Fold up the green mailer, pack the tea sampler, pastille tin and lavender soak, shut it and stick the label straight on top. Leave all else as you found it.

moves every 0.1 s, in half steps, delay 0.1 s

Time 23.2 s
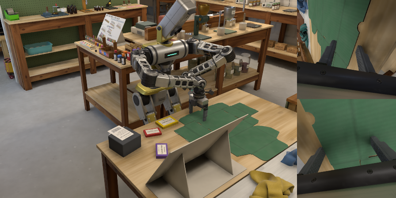C527 R570709603500600499558499418102e500641589 L585703630547557433466582547044e622635668

R494510507527500520500
R494508507529500521490 L503500497
R494510507529500521500 L507500491
R494512507527500520500 L511500483
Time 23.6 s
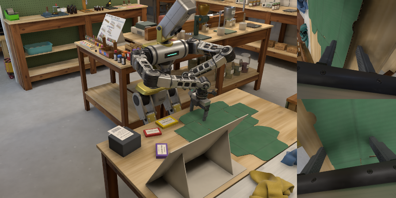C527 R570707603492599512557515419097e503642590 L586703630547558433466582547044e622635668

R492516507520500514500 L515500477
L519500476
L516496479
L511494485
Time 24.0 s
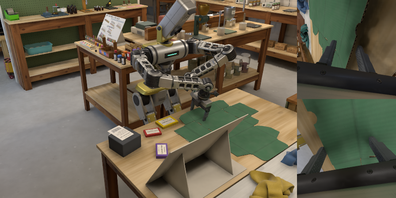C527 R570706603488597519556522420096e505643591 L589702625547557433466582547044e624633670

L505496492
L502500495
hold
L502502499500500500460
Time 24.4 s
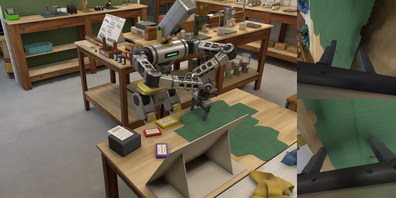C527 R570706603488597519556522420096e505643591 L590702624547558433466582547044e624632671

L500502500500500500460
R492522507509500507504 L501498497499500498465
hold
hold
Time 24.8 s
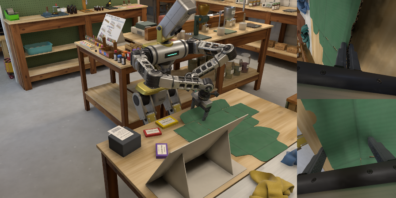C527 R570706603487597520556524420091e506643591 L590702624548557433467582547003e624632671

R492522507507498506500
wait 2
R492510507
R490494508
R491464510
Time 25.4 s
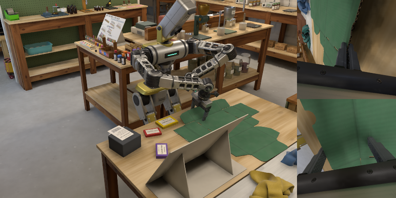C527 R570706603487597519556524420091e506643591 L590702624548557433468582547003e624632670

R499438503500500500521e497464497
R522440468480500486500e495452498 L500502500
R548460433462500472500
R559470414451500467500
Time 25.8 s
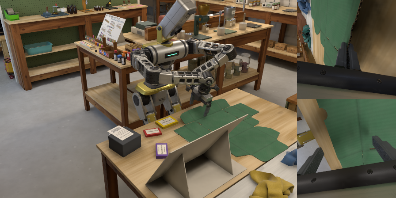C527 R571696601489598515557519420110e505636590 L590701624548556433468583546003e624632670

R564474408451500465500
R569488404452500464500
R574504395453500466500e517502504 L500502500503500503500
R577516392457500471500e527512509 L503498497515500511500
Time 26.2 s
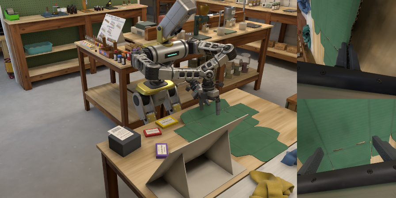C527 R584691582515597480556475421110e504633590 L590701624548556433468583546003e624632670

R573524398462500474500e532524511 L508492493527500520500
R552540427473500480500 L510488488538500526500
R528550460485500489500 L510486486544498533500e526456541
R511544485 L509486484544498533500
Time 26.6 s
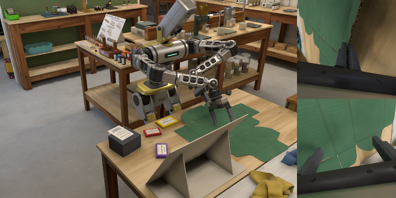C527 R599696562531584456549446431110e511637593 L591700622541572444459569559003e629626676

R503532497497500499500 L510490486537500529510
R502526499 L505496492522500519505
L505494490507500508540
L516478475500500500540
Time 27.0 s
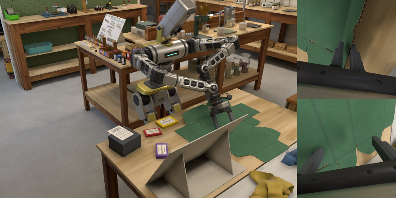C527 R600700560533582453548443433108e512640593 L593697620525590465448543574009e632622681

L528462460499498498540
L528468462500498500516
L524484467
L525494465
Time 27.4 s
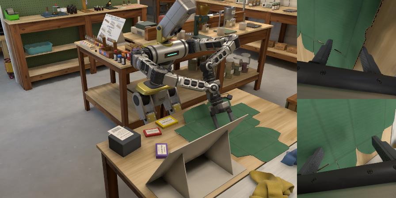C527 R600700560532583454548444433108e513640593 L597691614524591466447542574061e631620682

L528498460e492500490
L529506457
L531514456
L529526459
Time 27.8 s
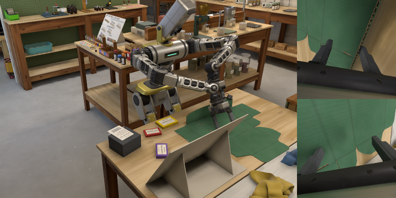C527 R600700560532582454548443433108e513640593 L602690607524591466447542574060e631620681

L527534464
L523538470
L518538478
L512532487
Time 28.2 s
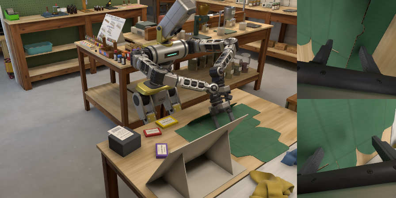C527 R600700560532582454548443433108e513640593 L607695599524591465447542574060e629625677

L508528493
L507526495
L506522498
L500506506
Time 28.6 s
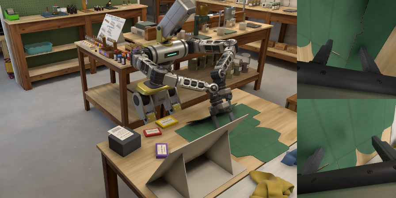C527 R600700560533582453548443433108e513640593 L608697597523591465447542574060e629626677

L492488518
R499524498499500498500 L480476531e505472513
L473472542e506468517
L467480549e506474517
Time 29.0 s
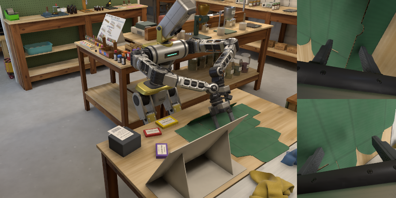C527 R600700560533582454548443433108e512640593 L606694601524591465447542574060e630623678

R500520500 L466488551
R500502500 L479480540
R498476501499504498500 L497466527501494502480
R486436503507520495500 L517460523498464511500
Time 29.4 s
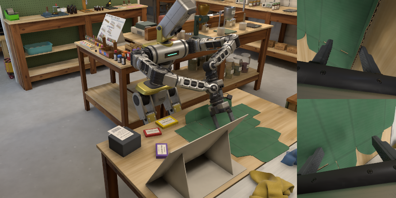C527 R600700560533582454548443433109e512640593 L599689611524591465447543574060e631618682

R476408509515540490460 L531462527496432523500e512486526
R461430515527564486460 L538478522496416529500e513496523
R448464520537582484460 L540494515494410530500e510502515
R445488523539590483470 L537506514494408530500
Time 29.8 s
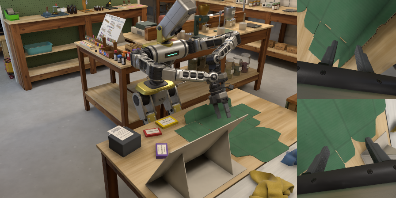C527 R595685562525586455522450416070e509633592 L605681616524593473416534543040e634616688

R444494527538592481500e480498493 L535508513492408531500
R445500529537594480500e471504490 L531508514492406529500
R444502527537596478500e465504487 L528508517491406527500
R445506529535596478500 L524508519488406526500
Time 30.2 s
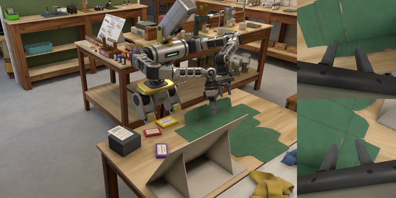C527 R583683567512594469455477414040e505632590 L613682619517597483404513475040e637618691

R445504531530598478500 L522508519488404524500
R444506532524600478500 L519508523487404522500e513502529
R443508530519602478500 L516510526485404518500
R444510532517604477500 L513510529485404516500
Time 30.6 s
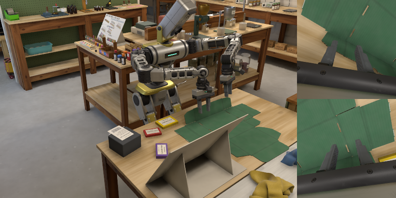C527 R571684574511598482406504466040e493635588 L618684623511598484444493417040e640620698

R444512532513606478500e437512496 L511510530485402516500
R445510529511606479500e442506498 L509510531485402516500
R445510529510602481500e445508501 L510510533486406514500
R454510526509584484500e456510504 L508508527487422511500e508504527
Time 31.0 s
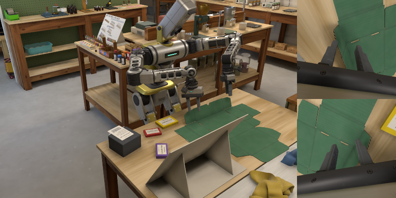C527 R558686580514597482412521543040e479638587 L620686630512597481515479403040e643622705

R468506516507562489500 L505506519491444510500e504498518
R484504508504534494500 L504504509496470506500
hold
hold
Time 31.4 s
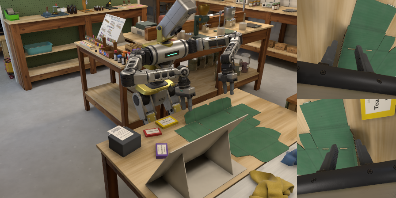C527 R551687584514597480443524579040e472639587 L622688635514597480556476421040e644622710

hold
R503524501491502493500 L506524493491502493500
R505550502482506487500 L515550488482504487500
R504562500486504492500 L512562491488504492500
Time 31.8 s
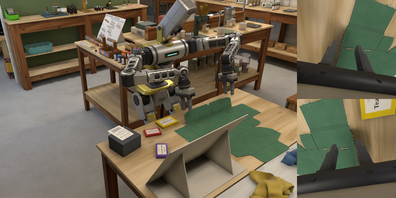C527 R551689584516596477445528579040e471640587 L622689634516596477555472421040e645623710

R504558500494502496500 L505558496494504496500
R500546500 L502546499
R498528501499500498460 L500530500498500501460
R500514500 L498514501
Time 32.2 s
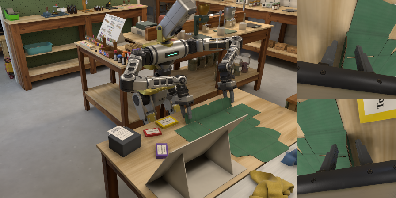C527 R552701585519594471448535578040e470647588 L624701633519594471552465422040e646629710

hold
L500500500
R500502500501496502500 L500500500502504499500
R505498496502478510500 L502496495509522496500
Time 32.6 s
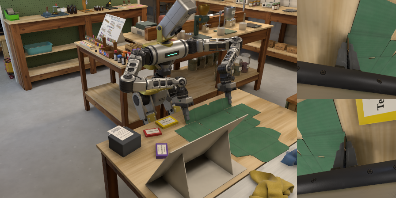C527 R552703584520594471448535578002e470647588 L624703633519594471552465422002e646630710

R510494492501454521500e519480495 L504492488519544493500e492480478
R521492488500430528500e536472493 L505492474526570490500
R531492486501412532500 L501492463530590489500
R540496492501402532500 L493494458528598489500
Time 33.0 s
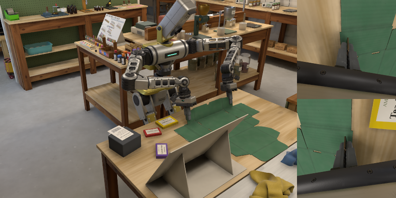C527 R554701583516596477423527558002e474644587 L625702630515596477523473406002e644627706

R544500496502398529500 L484498457527600492500
R548504503505398526500 L477502455524600495500
R551506506506398521500 L474506454522600496500e469506435
R551506515504398518500e567494509 L467506459516602496500e469504441
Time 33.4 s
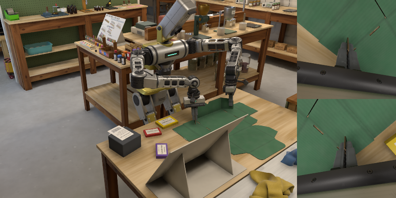C527 R563701581508599489401507488002e487642587 L622701621507599488451493413002e640628693

R547506523500400513500e559492510 L461504465511602496500
R539504530496400508500e540496509 L457502476506600493500
R531504537496400506500e531500508 L452502486504600494500
R522504543496400506500e524496506 L452502497502600495500
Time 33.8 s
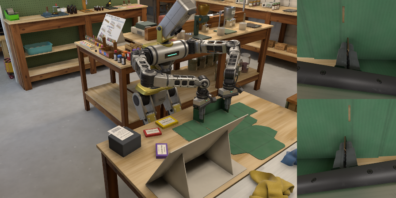C527 R573701586504600494436498423002e499641589 L614702613504600495404502471002e634629683

R515504546496404506500 L455504504502596495500
R505506541498414505500 L461504510502584495500
R500506534498428505500 L469504514503572497500
R496504525499446503500 L477502513504554499500e500496500
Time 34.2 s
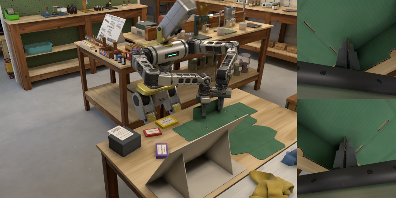C527 R577702596504600494502494400002e503640590 L604702614504600494409506540002e632630680

R496504518499462503500 L485502510502538499500e500494500
R497504510501480502500 L493502505500520500500
R500504504500496500500 L498502501500504500500
R503502486501532497500 L512500491499468503500
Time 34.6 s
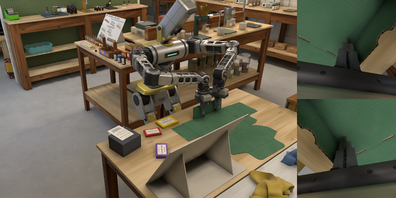C527 R576702599504600494530493405003e503640590 L601702616504600494423507564003e632629680

R504500466505568496500 L530500482498432505500
R501500452504590494500 L544498481496410506500e504502505
R492500450504598492500 L549498488496402506500e505494509
R482500451504602492500 L551498498494398507500
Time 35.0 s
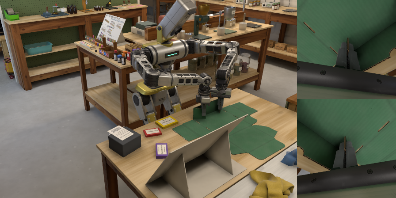C527 R577702594503600494487495401002e503641590 L606702613504600495404505526002e632630680

R475500456501600491500e469498492 L550498507493400505500
R468496467494590485500e455490489 L542494514485412501500
R468492478488576479528 L531490520477428496528
R476494488487548483500 L517492517479454495500
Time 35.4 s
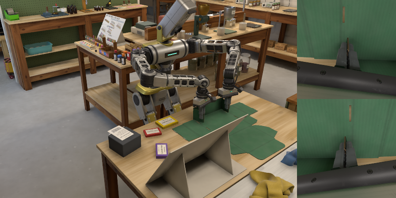C527 R572701585506599491425499434002e497640588 L616701615506599491411501455002e636628685

R488492496492522490500 L507490506486478497500
R496470500496508495500 L501470502
R500444494497502497520 L504446500497500499520e499470509
R501432468493496494500 L530432489494504496500
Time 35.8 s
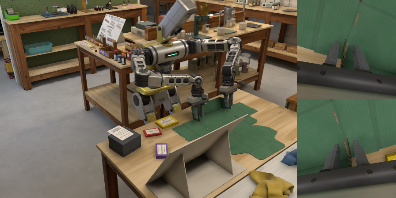C527 R568698583511598483412502453030e490639587 L619698617511598482423497436030e639626691

R500436436489492489500 L559436476487508494500
R503466407488490485500 L583466460481510494500
R509502392487490483500 L596502449478512493500
R521540396489492487500 L589540441485510495500e500536483
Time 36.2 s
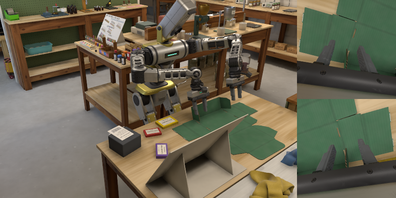C527 R569685571520595477414506449050e486635587 L630685612514595473420494440050e640622696

R533560411493494492500 L570562435492504496500e486540458
R534560436 L545562445
R525546459 L528548460497500499500
R515524482 L513524478
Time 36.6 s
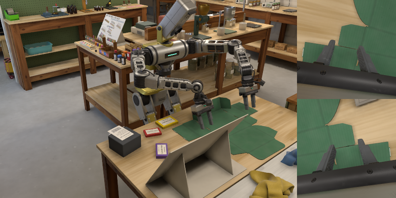C527 R574696552527593474417508445050e490642587 L646696599515593466417492444050e638631689

R507508495
hold
hold
R503530503 L497530499
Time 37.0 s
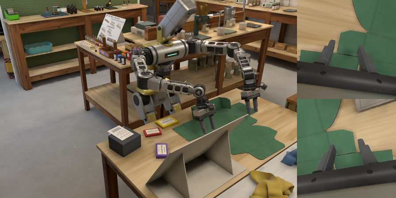C527 R576699549527593473417508444050e493643588 L647699597515592465417492444050e637633687

R505556502e508518504 L495554498
R507552502 L495552498
R507528502 L497530497
R506514504 L494514496
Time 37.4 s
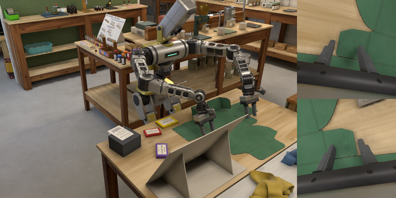C527 R577707549527593473417508444050e495646588 L647707596515592465417492444050e636637685

R508506505 L489506493
R511506507 L488506492
R512504508 L486506492
R509500507 L489500493
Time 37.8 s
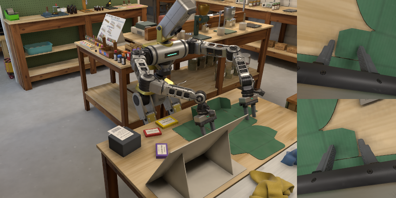C527 R578708550526592472417507445051e496647589 L646708596516592465417493444051e636638684

R507492506 L492494495
R507482506502498495500 L492484495498502505500
R508474505504498494500 L490474495496502506500
R512470508504500494500 L487470494496500506500
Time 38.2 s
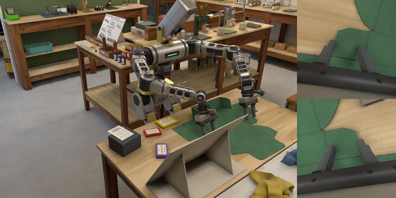C527 R578707550527592473417508445052e496646589 L645707595515592465417493444052e636638684

R512470510502500495500 L486470492496500506500e501482502
R512478508502498495500 L488478492
hold
R503508501502500499500 L497510499
